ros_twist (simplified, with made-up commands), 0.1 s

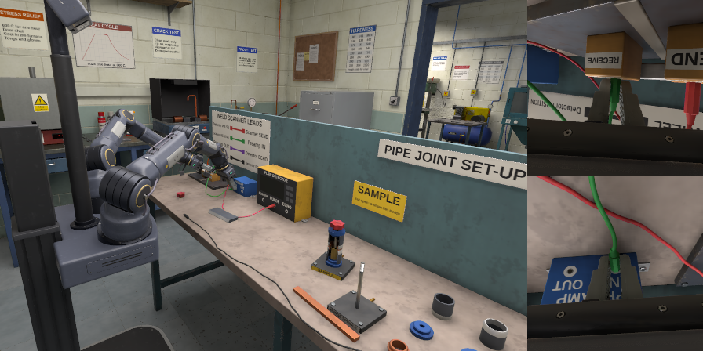R 654 164 884, 46 0 -89, -1 100 -1, 11. L 658 381 920, 78 -44 -45, 50 87 1, 10. Base. Camera -168 -1135 1401, 59 76 -28, 79 -61 3

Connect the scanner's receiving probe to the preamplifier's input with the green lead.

right_twist: {linear: {x: 0.000, y: 0.000, z: 0.000}, angular: {x: 0.00, y: 0.00, z: 0.00}}
right_gripper: {position: 0.000}
left_twist: {linear: {x: 0.003, y: -0.002, z: 0.000}, angular: {x: 0.00, y: 0.00, z: 0.00}}
left_gripper: {position: 0.000}
cmd_vel: {linear: {x: 0.000, y: 0.000}, angular: {z: 0.00}}
